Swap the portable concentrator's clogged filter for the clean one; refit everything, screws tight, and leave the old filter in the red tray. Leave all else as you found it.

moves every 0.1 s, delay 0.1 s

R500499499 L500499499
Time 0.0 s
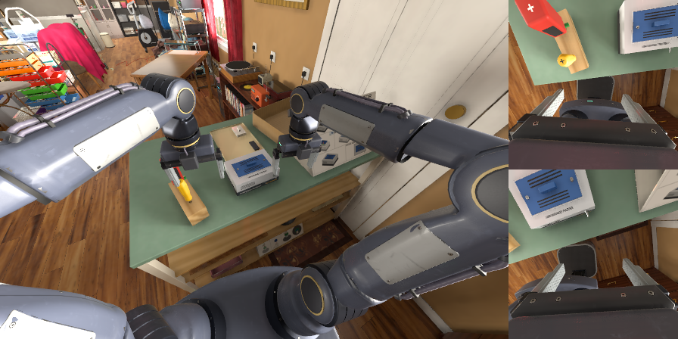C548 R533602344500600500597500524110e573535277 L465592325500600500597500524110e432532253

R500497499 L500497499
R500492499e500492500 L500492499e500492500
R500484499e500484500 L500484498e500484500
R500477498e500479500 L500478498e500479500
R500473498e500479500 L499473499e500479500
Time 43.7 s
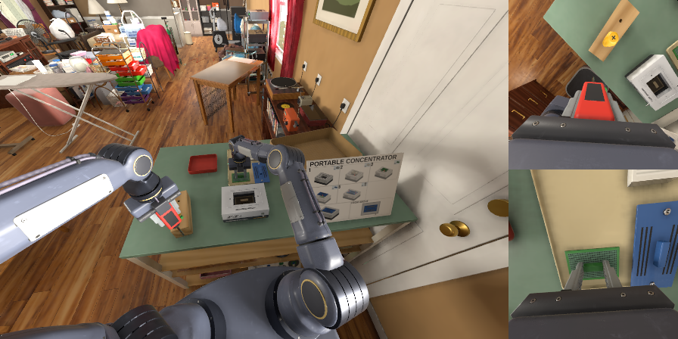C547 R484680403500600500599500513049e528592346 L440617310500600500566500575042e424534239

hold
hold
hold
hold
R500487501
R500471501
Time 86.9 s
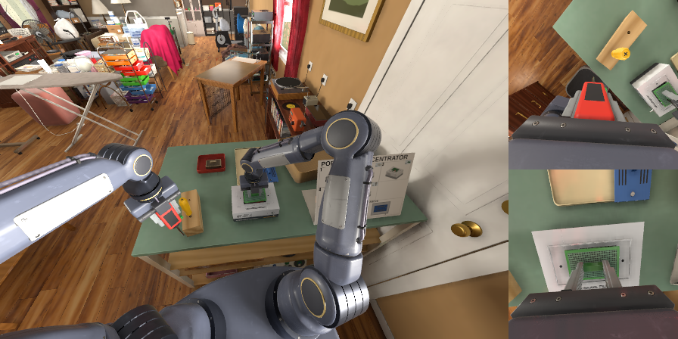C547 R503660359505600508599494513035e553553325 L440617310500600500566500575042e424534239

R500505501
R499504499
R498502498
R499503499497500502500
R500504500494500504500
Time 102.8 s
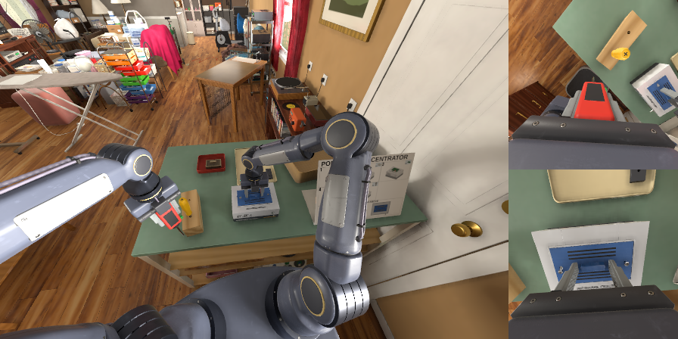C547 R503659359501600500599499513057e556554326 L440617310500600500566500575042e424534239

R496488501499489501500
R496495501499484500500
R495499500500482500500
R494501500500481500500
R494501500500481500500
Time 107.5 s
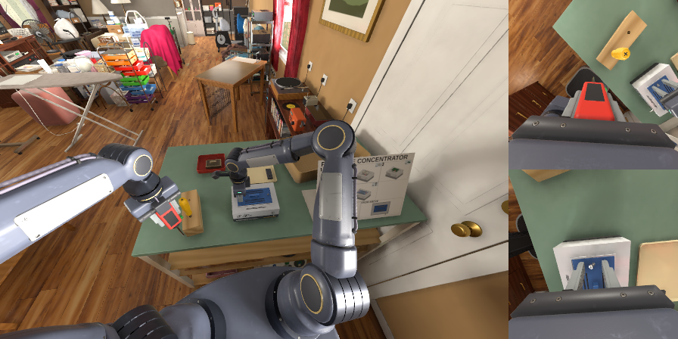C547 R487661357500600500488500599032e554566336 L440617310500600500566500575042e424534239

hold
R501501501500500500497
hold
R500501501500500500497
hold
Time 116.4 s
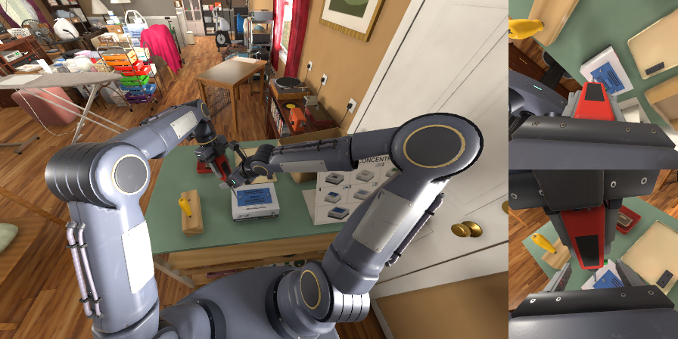C547 R477628355446577535555501584084e570543306 L475619357529594482555500584042e448547294

R493507497
R495503495
R496502495
R497501496
R498500497
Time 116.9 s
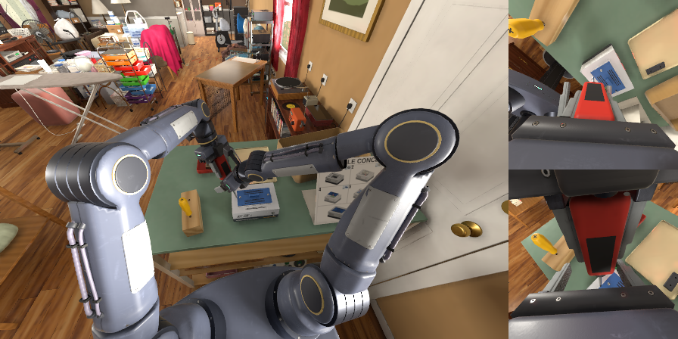C547 R473629352446577535555500584084e566542307 L475619357528594481555500584042e448547294

R500500499 L501500502500500499500
R502500502
R506498506
R512495509
R520485505 L501500502
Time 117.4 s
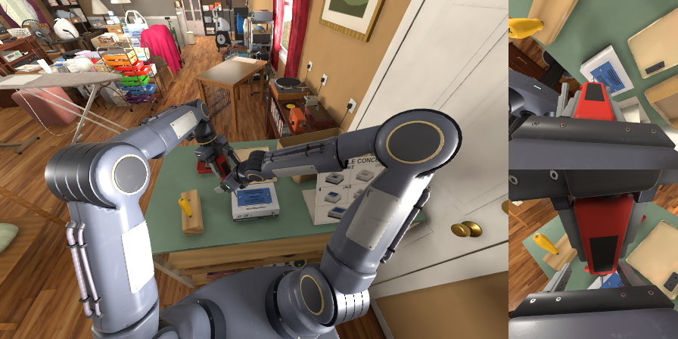C547 R475628353446577535555500584084e568542306 L475619357529594481555500584042e448547294

R527477499
R537483494
R545495492
R545501493e513492458 L503500502501500502500
R541502494e502489457 L505500502502500503500
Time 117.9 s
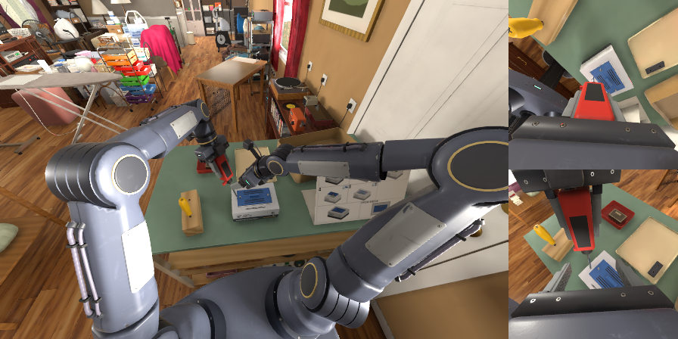C547 R494621350446576535555500584084e580540288 L475619357528594482555500584042e448547294

R538502494e490487456 L507500501503500504500
R536502494 L508500502504500506500
R535502495 L511500502505500508500
R537502494 L514500501505500509500
R543501494 L516499501506500510500
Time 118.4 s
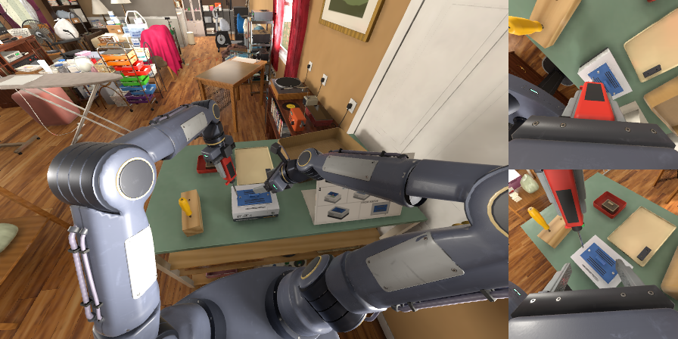C547 R513622347446577535555500584084e570533268 L480619357517598489555500584042e454545291

R549500493 L517499501507500511500
R550500492 L515499501507500510500
R550501492 L511499501505500507500
R551502492 L508499502503500505500
R547502493 L505502502502500503500
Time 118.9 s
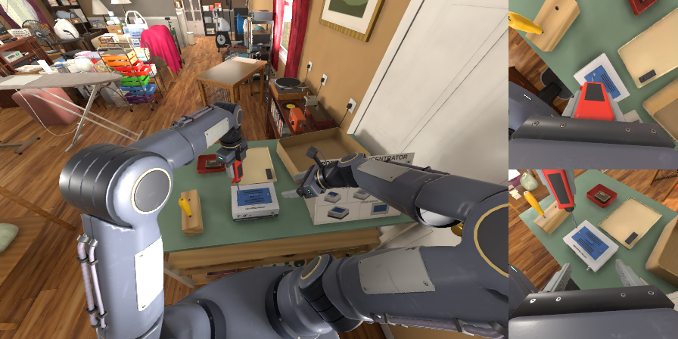C547 R539621342445576535555500584084e562531261 L486619357502600499555500584042e462543287

R539503494 L503507502
R525503497 L501509501
R512502499 L500508502
L501505502
hold
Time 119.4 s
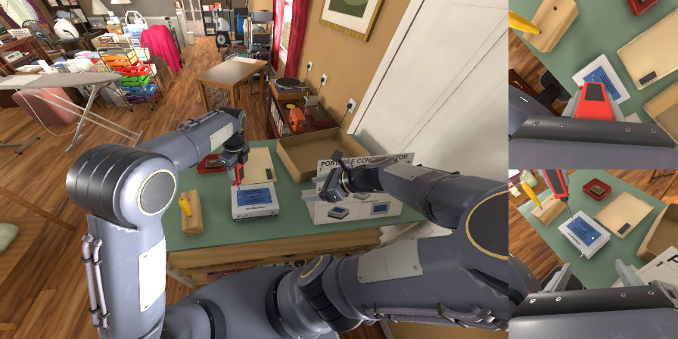C547 R551622340446576535555500584084e562531261 L486622357500600500555499584042e463544287

R501502502
hold
hold
L501504502
L501508503499499501500
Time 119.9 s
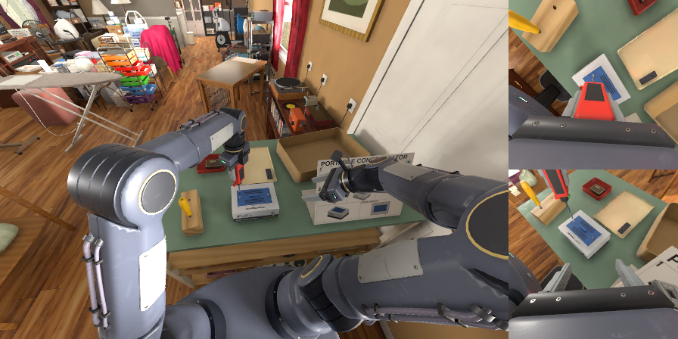C547 R551622340446576535555500584084e562531262 L487623357500600500555499584042e463544287

L501507502
L501504502
hold
hold
hold
L501502502
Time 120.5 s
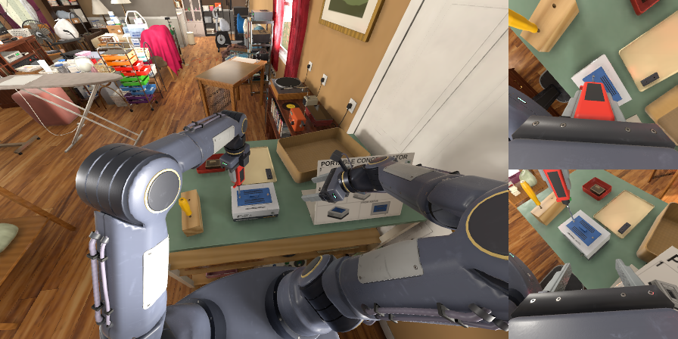C547 R551622340446576535555500584084e562531262 L487625357500600500554500584042e464545288

L501504502500501499500
L501507502
L500507502
L501507502
L501508502
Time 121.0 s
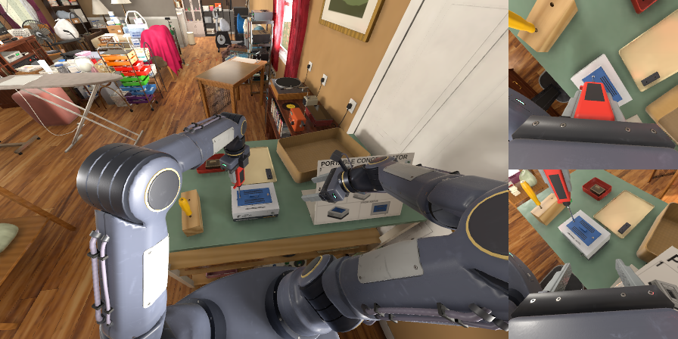C547 R551622340446576535555500584084e562531262 L487627357501600500555500584042e463545289

hold
hold
hold
L501508501
hold
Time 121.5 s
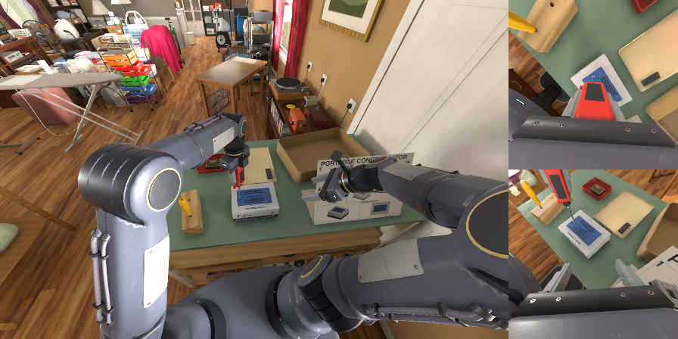C547 R550622340446576535555500584084e562531262 L487627358500600500555500584042e463545289

hold
hold
hold
L501508502
hold
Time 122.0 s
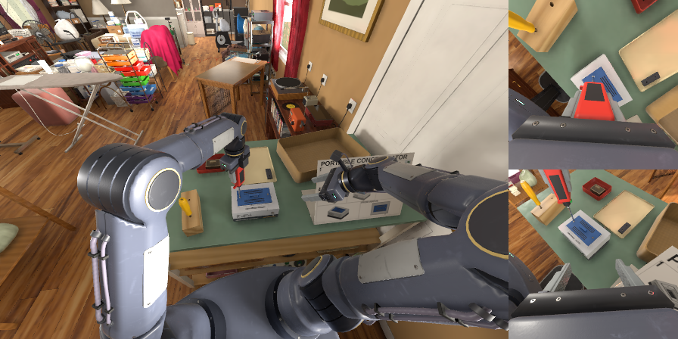C547 R551622340446576535555500584084e562531262 L487627357500600500555500584042e463545289

hold
hold
hold
hold
hold
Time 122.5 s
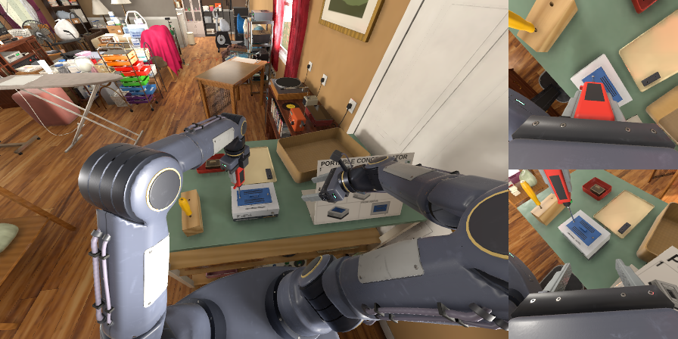C547 R551622340446576535555500584084e562531262 L487627358500600500555500584042e463545289

L501508501
hold
hold
hold
hold
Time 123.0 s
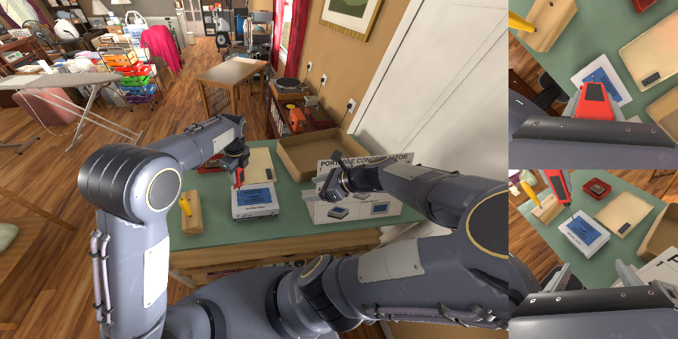C547 R551622340446576535555500584084e562531262 L487628357500600500555500584042e463545289

hold
L501507502
hold
L501508502
hold
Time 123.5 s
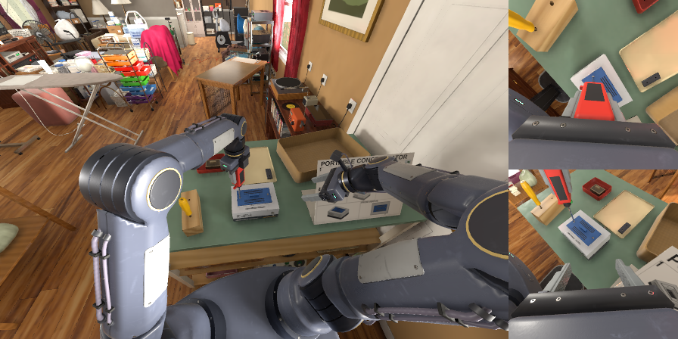C547 R551622340446576535555500584084e562531262 L487628358500600500554500584042e464545290

hold
hold
hold
hold
L501507501
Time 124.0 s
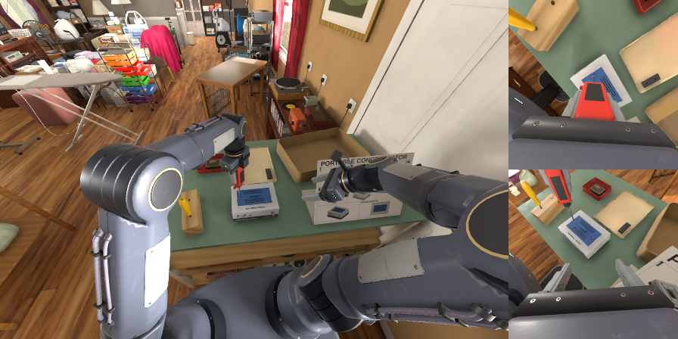C547 R550622340446576535555500584084e562531262 L487628358500600500553500585042e464545290

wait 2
L501502501500501500500
L501496501
L501489502500500500500
L502481502
L506477502
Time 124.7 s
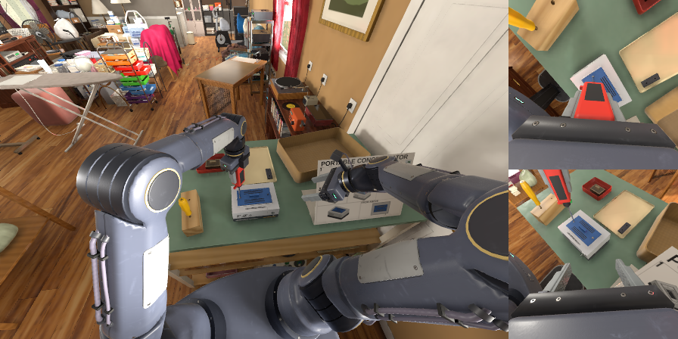C547 R551622340446576535555500584084e562531261 L487624357501600500553500585042e463544288

L513486502
L527494505500501500500
L541499507
L549502507
L549502507500501500500
